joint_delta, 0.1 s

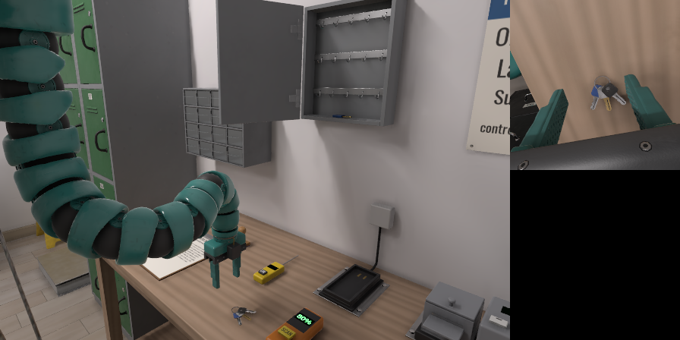R joints 38 1 31 29 65 -35 -60, 346 -472 95, 1 0 -100, 71 -70 1, 62. Torso joints 833. Camera -449 -550 616, 97 0 -26, 0 -100 0

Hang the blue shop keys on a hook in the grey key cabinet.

R490493488478451517416500 T501
